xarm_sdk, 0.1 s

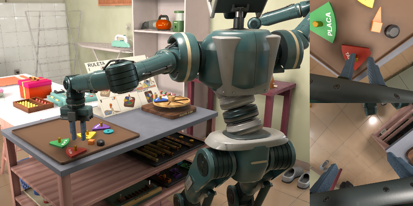R 330 -254 249, 0 0 -100, 0 100 0, 110. L 110 600 64, -1 -1 -100, -43 -90 1, 27. Base. Camera -1065 612 530, 93 -25 -28, -26 -97 -1
right.set_servo_cartesian([330.4, -253.5, 249.1, 180.0, 0.0, 180.0])
right.set_gripper_position(850)
left.set_servo_cartesian([110.1, 599.6, 63.6, 179.5, 0.4, -25.8])
left.set_gripper_position(211)
base.move(0.0, 0.0, 0.0)

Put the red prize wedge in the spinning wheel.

right.set_servo_cartesian([330.4, -253.6, 249.1, 180.0, 0.0, 180.0])
left.set_servo_cartesian([99.9, 610.9, 59.7, 179.6, 0.6, -25.9])
base.move(-0.1, 0.1, 0.0)
